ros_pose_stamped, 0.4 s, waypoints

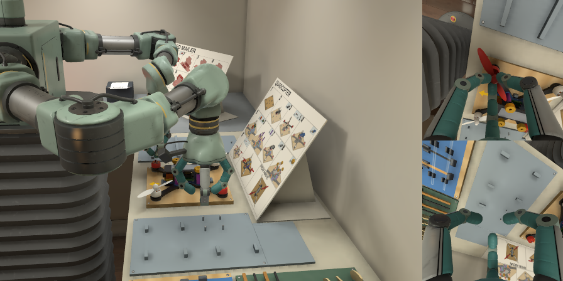R 453 -298 127, 0 0 -100, 6 100 0, 40, tips 0 -28 133, 24 14 133, -24 14 133. L 352 93 67, -6 2 -100, 69 72 -3, 9, tips 0 16 146, 9 -6 146, -9 -6 147. Base. Camera 364 -1097 572, 12 92 -37, 99 -12 2
right_pose: {position: {x: 0.4529, y: -0.2982, z: 0.1273}, orientation: {x: 0.032, y: 0.999, z: 0.001, w: 0.002}}
right_gripper: {position: 0.0400}
right_thumb: {thumb_x: 0.0000, thumb_y: -0.0280, thumb_z: 0.1330}
right_index: {index_x: 0.0244, index_y: 0.0138, index_z: 0.1326}
right_middle: {middle_x: -0.0241, middle_y: 0.0140, middle_z: 0.1328}
left_pose: {position: {x: 0.3518, y: 0.0930, z: 0.0672}, orientation: {x: -0.372, y: -0.928, z: 0.002, w: 0.032}}
left_gripper: {position: 0.0093}
left_thumb: {thumb_x: 0.0000, thumb_y: 0.0161, thumb_z: 0.1460}
left_index: {index_x: 0.0090, index_y: -0.0057, index_z: 0.1463}
left_middle: {middle_x: -0.0095, middle_y: -0.0059, middle_z: 0.1467}
base: {forward: 0.0000, left: 0.0000, turn_left: 0.000}

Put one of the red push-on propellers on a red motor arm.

right_pose: {position: {x: 0.4529, y: -0.2977, z: 0.1274}, orientation: {x: 0.032, y: 0.999, z: 0.001, w: 0.002}}
right_thumb: {thumb_x: 0.0000, thumb_y: -0.0281, thumb_z: 0.1330}
right_index: {index_x: 0.0241, index_y: 0.0138, index_z: 0.1330}
right_middle: {middle_x: -0.0241, middle_y: 0.0140, middle_z: 0.1327}
left_pose: {position: {x: 0.3487, y: 0.0909, z: 0.0634}, orientation: {x: -0.367, y: -0.930, z: 0.005, w: 0.032}}
left_gripper: {position: 0.0000}
left_thumb: {thumb_x: 0.0000, thumb_y: 0.0072, thumb_z: 0.1420}
left_index: {index_x: -0.0018, index_y: 0.0010, index_z: 0.1400}
left_middle: {middle_x: 0.0014, middle_y: 0.0012, middle_z: 0.1405}
base: {forward: 0.0001, left: 0.0000, turn_left: 0.000}
